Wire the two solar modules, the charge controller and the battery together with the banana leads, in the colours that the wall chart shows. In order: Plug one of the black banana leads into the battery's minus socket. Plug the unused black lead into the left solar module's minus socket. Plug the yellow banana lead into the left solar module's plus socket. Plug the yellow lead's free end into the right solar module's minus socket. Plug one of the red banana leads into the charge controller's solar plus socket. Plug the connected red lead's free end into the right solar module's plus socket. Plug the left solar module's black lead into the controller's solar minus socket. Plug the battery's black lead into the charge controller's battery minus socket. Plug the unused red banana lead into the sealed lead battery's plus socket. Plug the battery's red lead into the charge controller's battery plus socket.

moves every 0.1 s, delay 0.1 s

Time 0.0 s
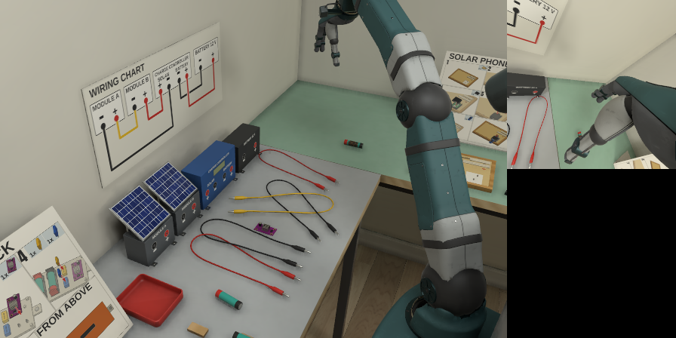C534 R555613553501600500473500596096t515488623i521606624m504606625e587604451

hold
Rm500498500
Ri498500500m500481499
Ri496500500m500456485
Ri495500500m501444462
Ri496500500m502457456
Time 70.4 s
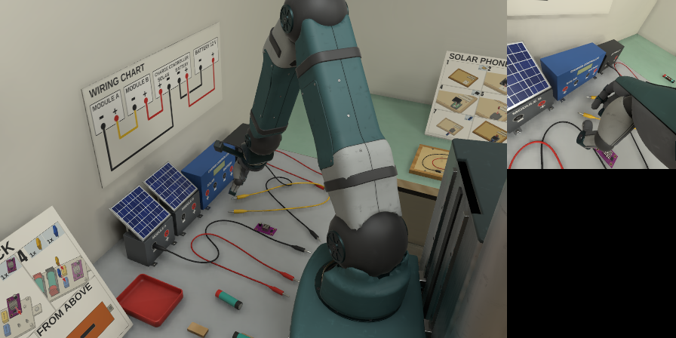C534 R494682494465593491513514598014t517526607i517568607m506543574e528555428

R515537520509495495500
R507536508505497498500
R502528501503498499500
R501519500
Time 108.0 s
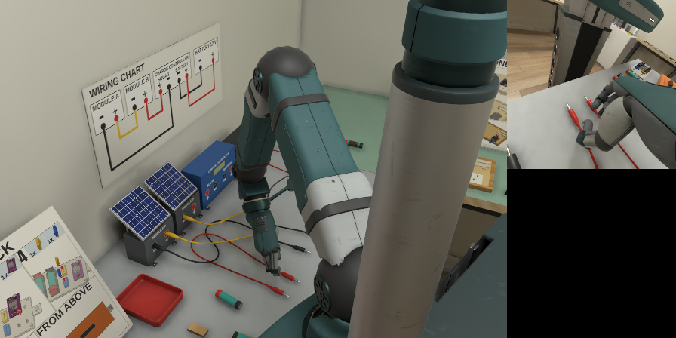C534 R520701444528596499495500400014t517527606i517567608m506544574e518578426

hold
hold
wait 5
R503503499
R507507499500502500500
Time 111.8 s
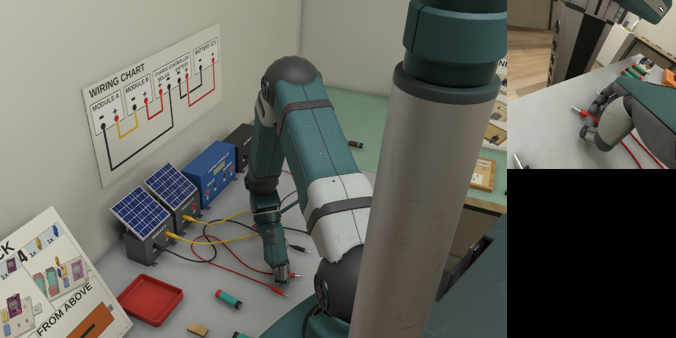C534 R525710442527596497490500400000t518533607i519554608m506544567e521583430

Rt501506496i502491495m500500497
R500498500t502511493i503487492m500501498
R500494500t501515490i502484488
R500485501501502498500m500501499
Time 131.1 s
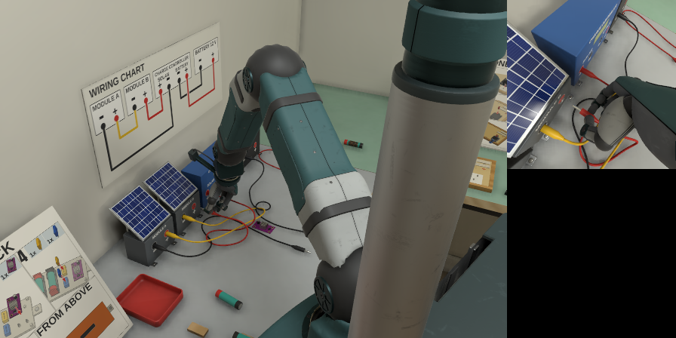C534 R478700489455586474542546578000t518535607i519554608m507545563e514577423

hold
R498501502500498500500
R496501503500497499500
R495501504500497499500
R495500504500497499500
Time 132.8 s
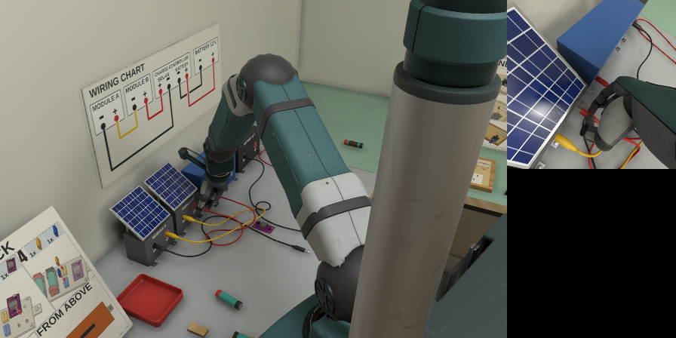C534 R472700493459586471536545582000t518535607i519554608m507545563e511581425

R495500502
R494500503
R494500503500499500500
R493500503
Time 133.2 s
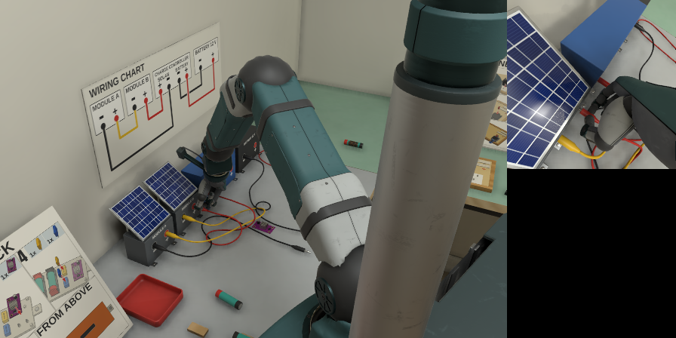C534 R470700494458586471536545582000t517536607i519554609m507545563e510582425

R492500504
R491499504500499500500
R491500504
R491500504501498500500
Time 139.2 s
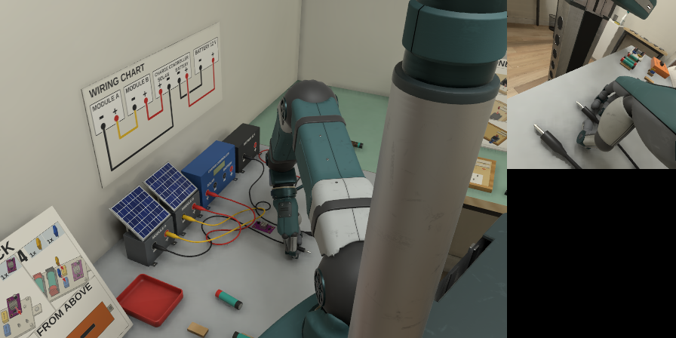C534 R534710466526596494478500402014t517527607i518567608m507544574e530597437

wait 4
R501500500
hold
hold
Rt501501500i500499500
Rt500505500i500495500
hold
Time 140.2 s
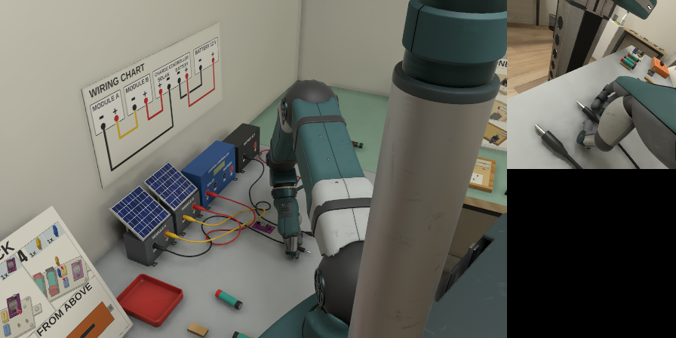C534 R534710466526596494478500402014t517527607i518567608m507544574e530597437

Rt500504500i500495500
Ri501495500
Rt501501500i501495500
Rt500497500i501495500
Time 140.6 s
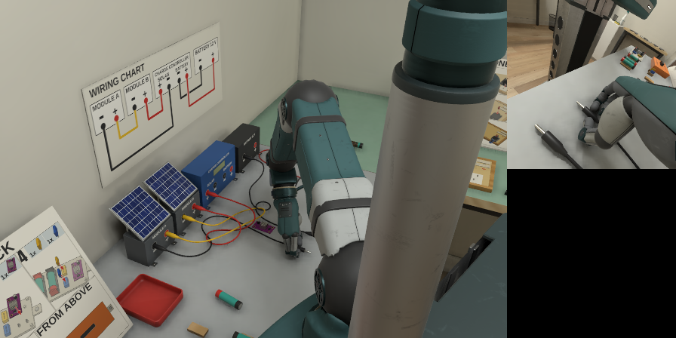C534 R534710466526596494478500402006t517532607i518561608m507544574e530597437

Ri500495500
Ri500495500
Ri500495500
Rt500502499i500499499
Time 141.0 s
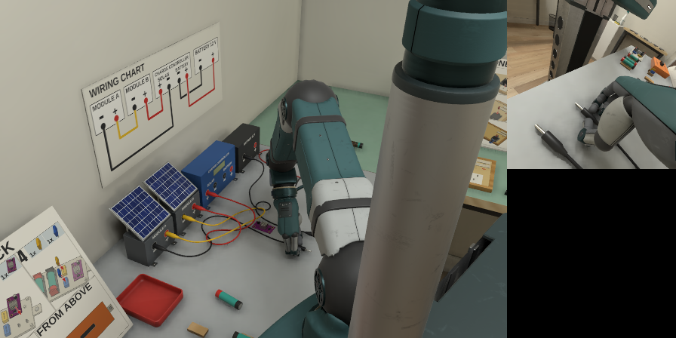C534 R534710466526596494478500402005t517529607i519555608m507544574e530597437

Rt501506498i501497498m500500498
Rt501509497i501495496m500500497
Rt501509496i502493495
Rt500506497m500500497
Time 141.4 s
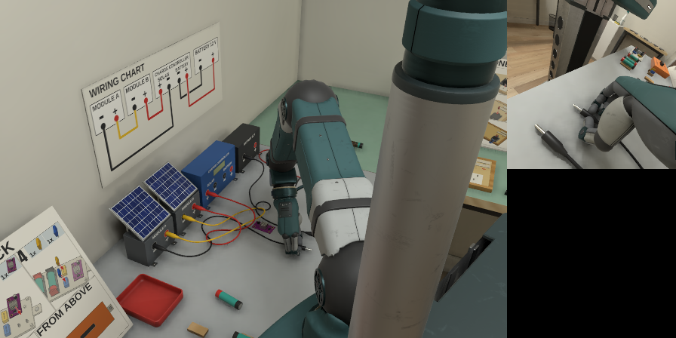C534 R534710466526596494478500402001t518533606i519553607m507544573e530597437

Rt501507497i502491495m500500497
Ri500490495m500500497
Ri499491495m500500497
hold
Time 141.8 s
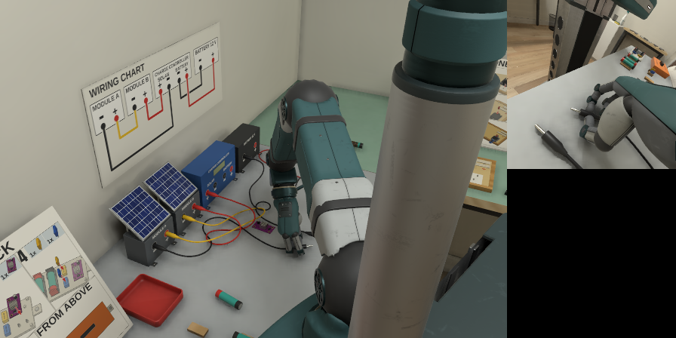C534 R534710466526596494478500402000t517534606i525553608m507544569e530597437

Rm500500497
hold
Rt503507496i495492495m500500497
hold
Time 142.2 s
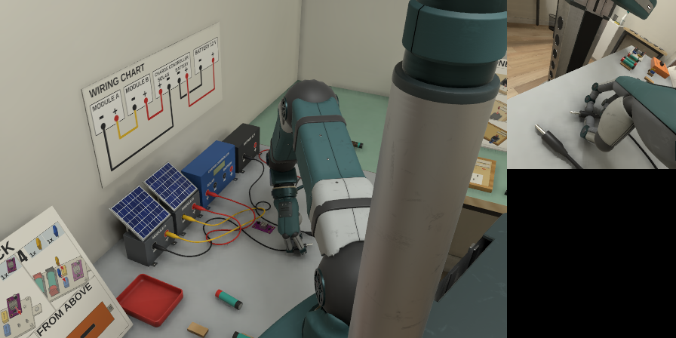C534 R534710466526596494478500402000t517534607i526552608m507544566e530597437

Rm500501498
hold
hold
R500497500t504509494i496489492m500500499
R500493500501501499500t505515491i497485489
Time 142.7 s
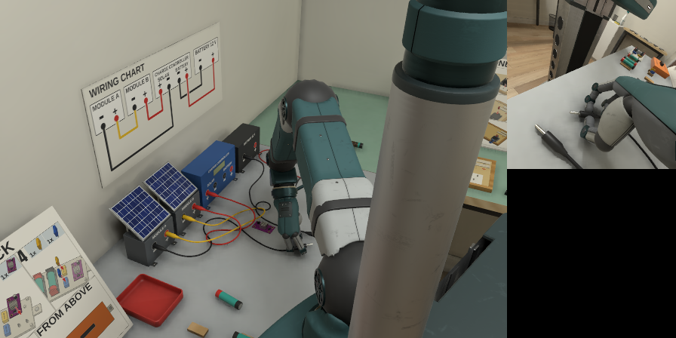C534 R534710466526596494478500402000t517534607i525552608m507545564e530597437

R498484499502502498500t505516490i498484488
R495475499503505495500t504517490i502483488
R490466499506512489500
R484461499510519484500
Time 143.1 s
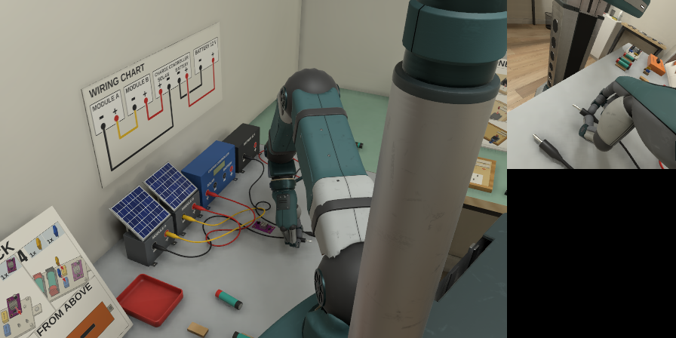C534 R533702466531595496472505404000t519534606i519553608m507545563e530591435

R480462502514525481500
R478467507515529481500
R479473513515531482500
R480478516515533484500
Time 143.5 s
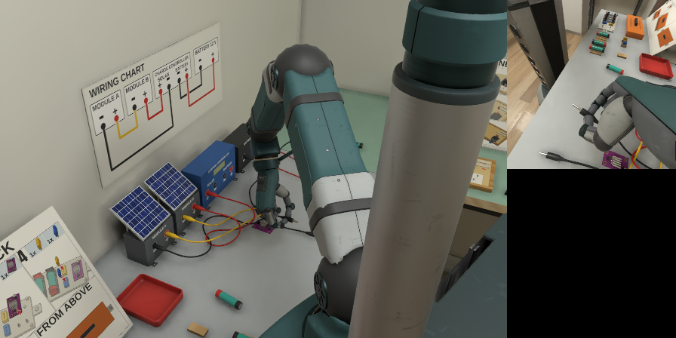C534 R524686468555583498444535424000t519534607i519553608m507545563e525578427

R481482518515534486500
R481485519515535488500
R483487521514536490500
R484489522514537491500
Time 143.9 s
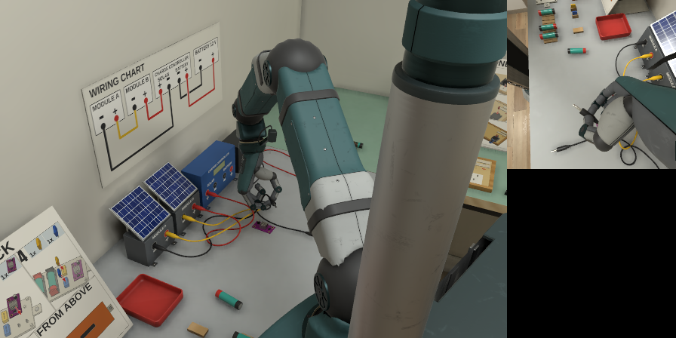C534 R516678475566573483426560469000t519534607i519553608m507545563e522575425

R486492523513537493500
R487494523513537495500
R489496524513538496500
R491499524512538497500
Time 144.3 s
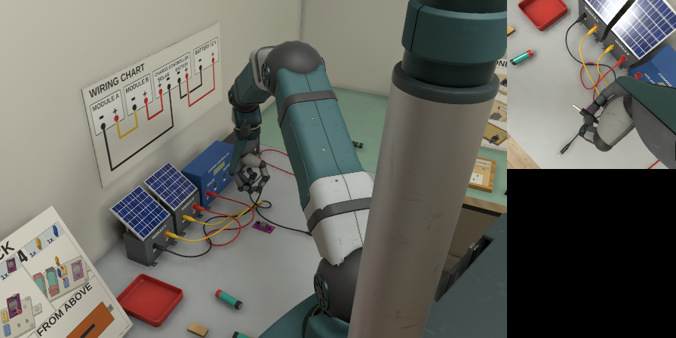C534 R509675484558572462431568523000t519534607i519553608m507545563e521576425

R493502525511538499500
R493504526511538500500
R494505526511538501500
R494508525511538503500
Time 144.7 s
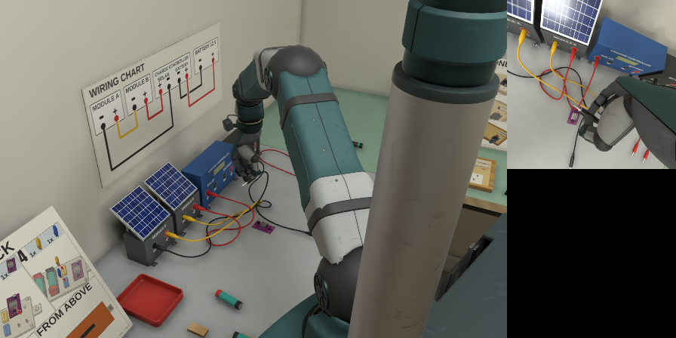C534 R505676494533578447458562566000t519534607i519553608m507545563e522578427

R494511524511539504500
R493514522510539506500
R492519519510538507500
R491524517510537508500
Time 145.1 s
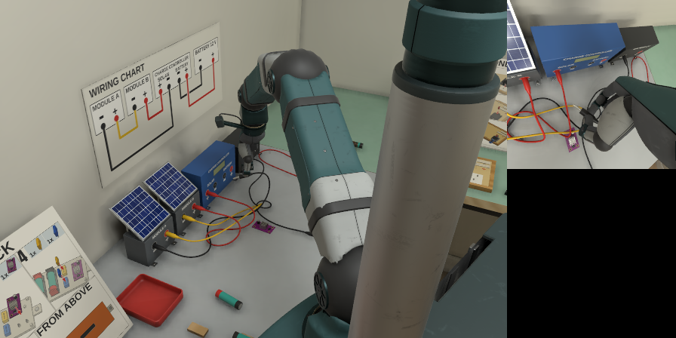C534 R500681505497587451499549587000t519534607i519553608m507545563e523580428

R490529514509535509500
R489532511508532510500
R488530509507525509500
R488526508505517507500
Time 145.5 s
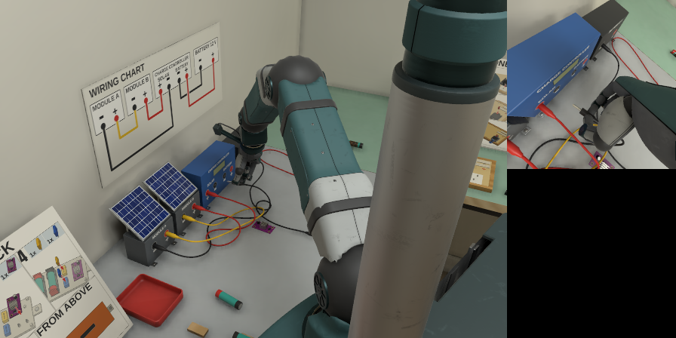C534 R495693511465589471536542583000t520534607i519553608m507545563e523583430

R490518506503509504500
R493510504
R496504502
Rt501517491
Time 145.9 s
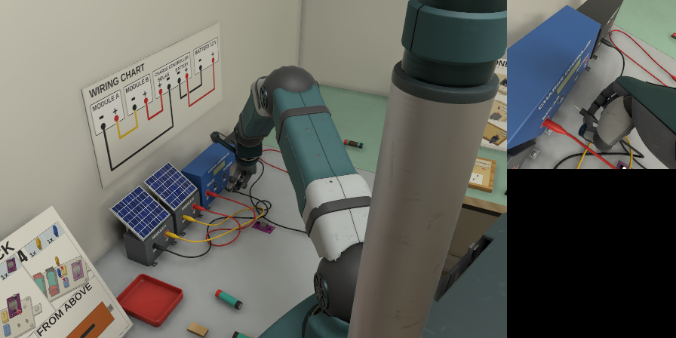C534 R490700514457588478544541580000t520534607i519553608m507545563e521589432

hold
hold
hold
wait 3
R499500501500499500500
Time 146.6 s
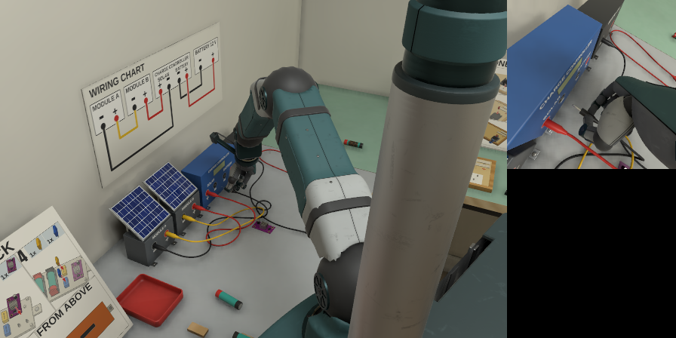C534 R490700514457588478543541580000t519534607i519553608m507545563e520589432

R497500502501497499500
R496501503502496499500
R496501504502496499500
R496500504502496499500
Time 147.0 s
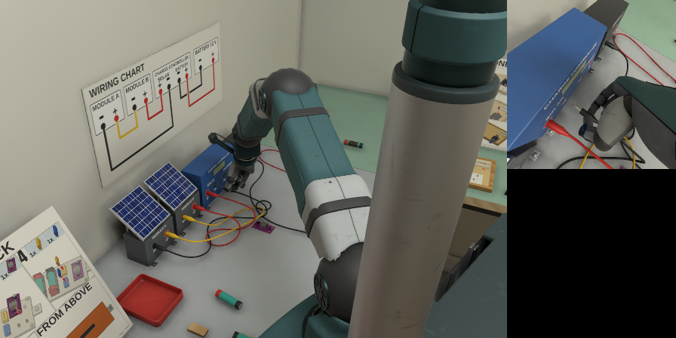C534 R489700515459589478540539583000t519534607i519553608m507545563e520590432

R496500504502496499500
R495501503502497500500
R494501503t500517490i504483487
R494500503500499500500
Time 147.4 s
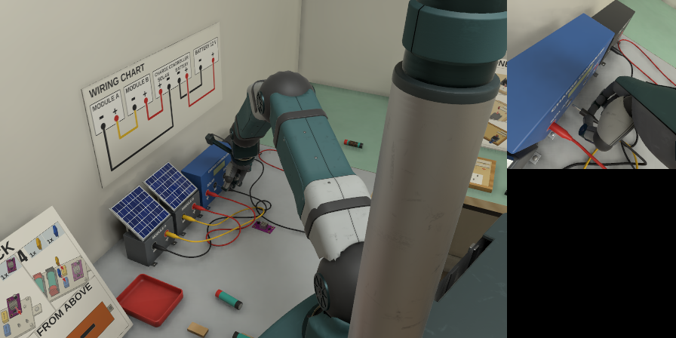C534 R487700517461589479536536586000t519534607i519553608m507545563e519591433

R495499503
R495500503
R495500502500499500500
R495500502
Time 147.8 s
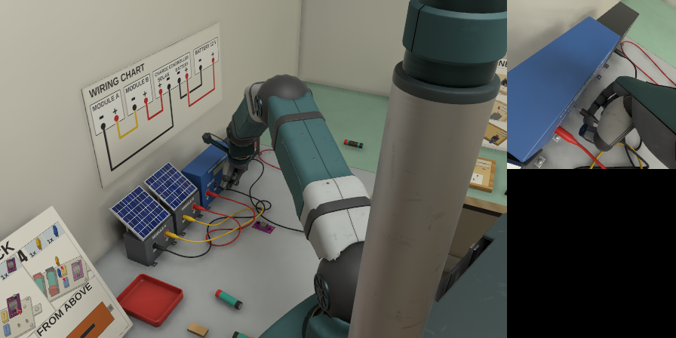C534 R485700518461589478536537586000t519534607i519553609m507545563e518593433

hold
hold
hold
hold
R497499500
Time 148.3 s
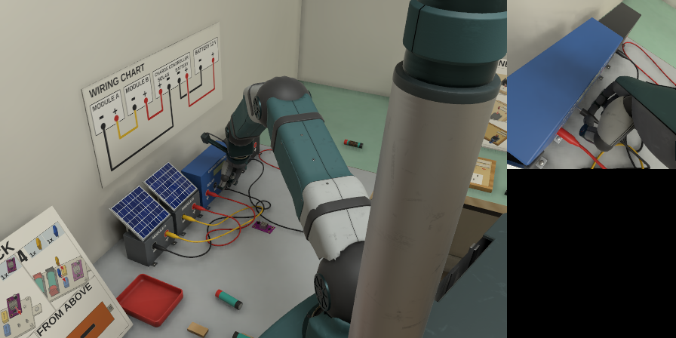C534 R484700518461589478535537586000t518534607i519553608m507545563e518594433

R495499501
R494500502500499500500
R494499502
R493499503501499500500
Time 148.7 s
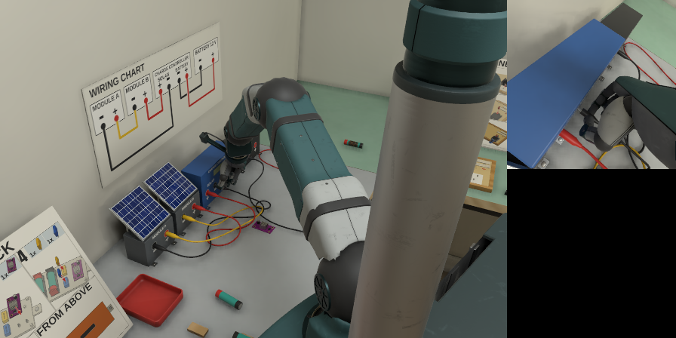C534 R483701519461589477535537586000t518534607i519553608m507545563e517595434

R492499503
R491499503
R490500504500498500500
R491500504
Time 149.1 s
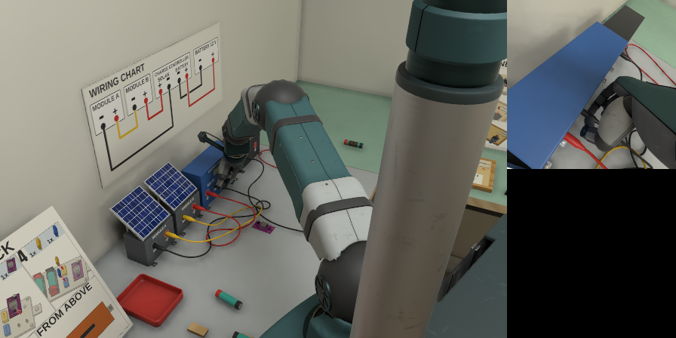C534 R482700520461589478534537586000t517535607i519553609m507545563e517596434

R490500504
R499501500500500500500
hold
R499500500
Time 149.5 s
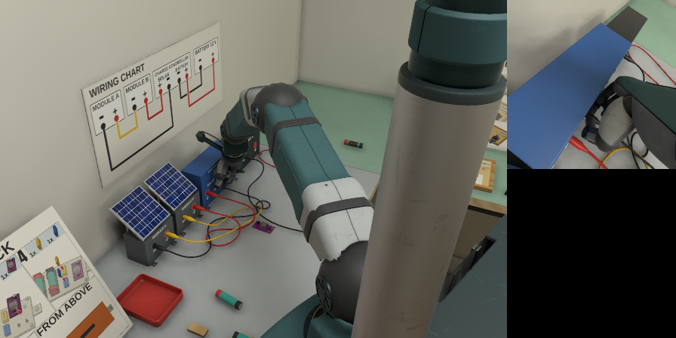C534 R481700520461589477534537587000t516535606i519553609m507545563e516597434

R498500500
R499500500
hold
Rt503515492i504485490
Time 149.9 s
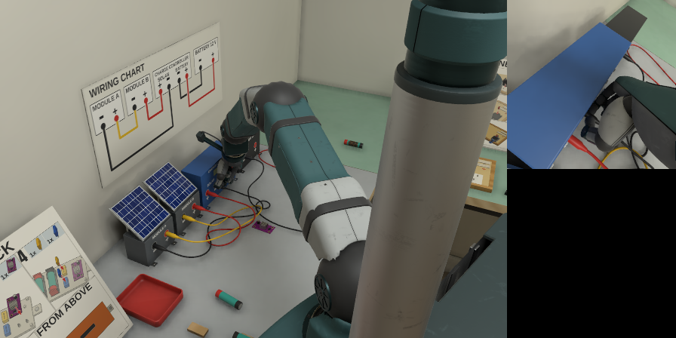C534 R481700520462589477534537586000t516535606i519553609m507545563e516596434

R499500500501499500500t501506497i501493496
R500500499t500499500i500501500
Rt500497500i500503500
R500500499t500495500i500505500
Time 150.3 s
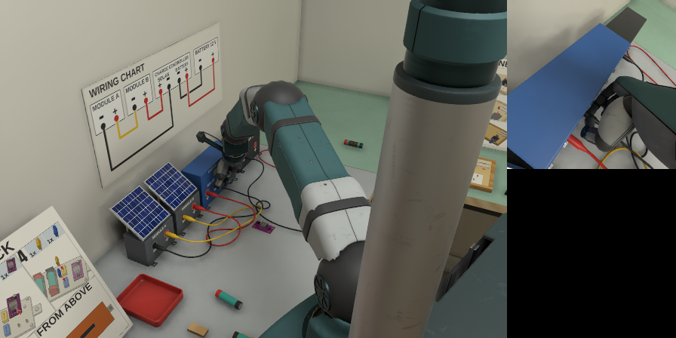C534 R481700520462590477533536587000t516534607i519554609m507545563e516596434

R503492500t499490500i498515499m500499504
R507482500500501500500t500490500i498515499m500498507
R514471497499497498500t501497500i499509499m500499509
R522465493497490494500i500501499
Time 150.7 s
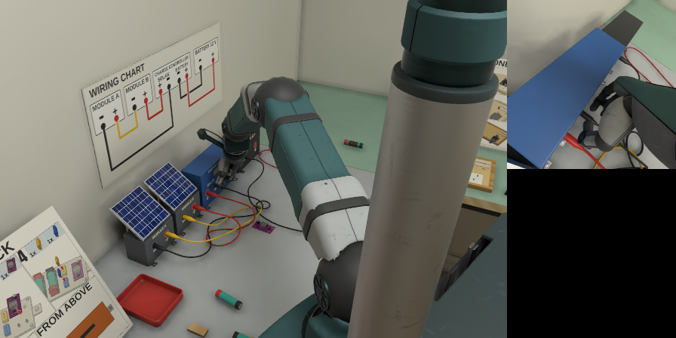C534 R483697520462590478534536587015t516525607i517566608m507543566e517593433

R528467489494479490500t501503500m499501505
R530474484491468487500
R527483483490462487500
R524490483489459488500m500500501
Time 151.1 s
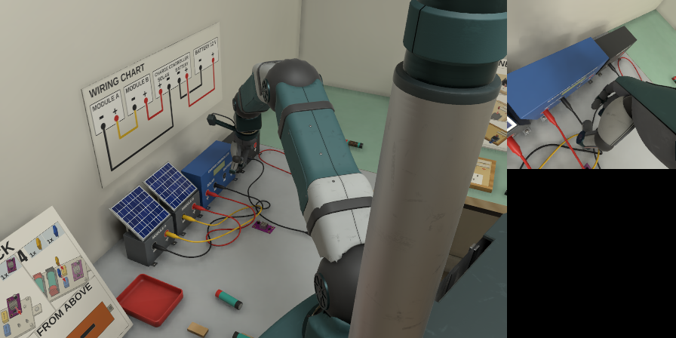C534 R494684515482591463513540591014t517526607i517567607m506544573e522585430

R522495483488458490500
R520497483487458493500
R520498483487458495500
R520499482487458497500
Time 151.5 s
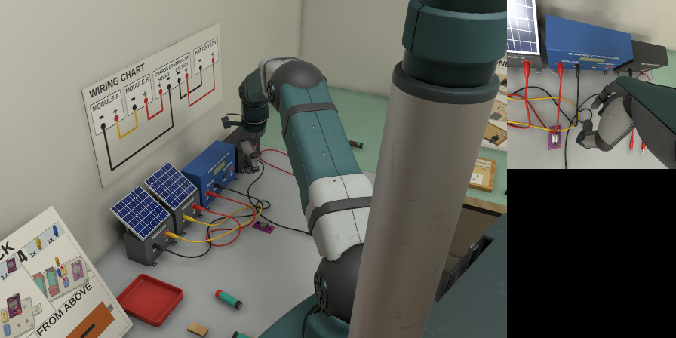C534 R505680507523584450467555577014t517527607i517567607m506543574e524587432

R519500482487458499500
R519500481486458501500
R519500481485458503500
R520500481485458505500
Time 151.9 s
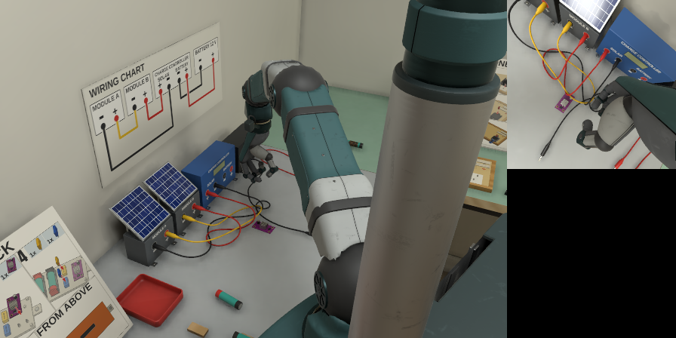C534 R515680500554574460433566533014t517527607i517567607m506543574e525589433

R521501481485459507500
R521501480485460509500
R522502480484461512500
R522503481483462514500
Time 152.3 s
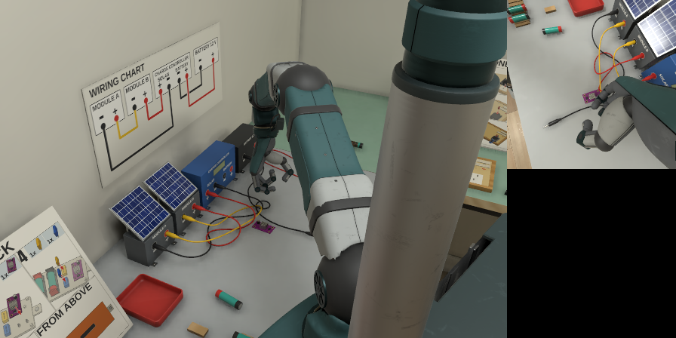C534 R525680492564575482424559474014t517527607i517567607m506543574e527588433

R522505481483463516500
R522508482484465519500
R521516484484467521500
R519526487485469521500
